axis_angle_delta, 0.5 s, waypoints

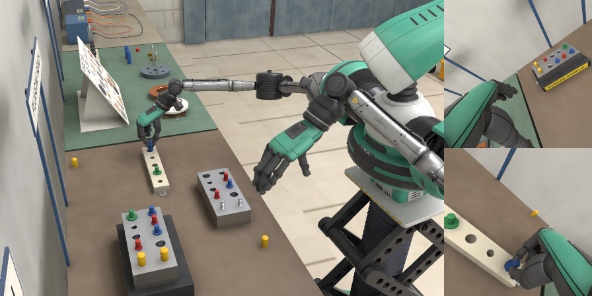R 597 -568 59, 2 0 -100, 100 0 2, 1, tips 15 34 124, 16 57 126, 6 43 72, -10 40 64, -21 39 58. L 459 137 331, 0 0 -100, -100 0 0, 96, tips 15 12 123, 21 -106 124, 4 -106 125, -13 -107 122, -28 -104 102. Base. Camera 869 822 880, -32 -80 -52, -93 37 0

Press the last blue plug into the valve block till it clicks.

right position: -5.2 7.8 3.4; rotation: -0.02 0.04 1.00 6.4; gripper: 0.0; thumb: 0.1 1.2 -0.4; index: 0.1 -1.2 -0.4; middle: 0.0 0.0 -0.6; ring: 0.0 0.0 -0.6; little: 0.1 0.0 -0.4
left position: -0.1 0.0 0.0
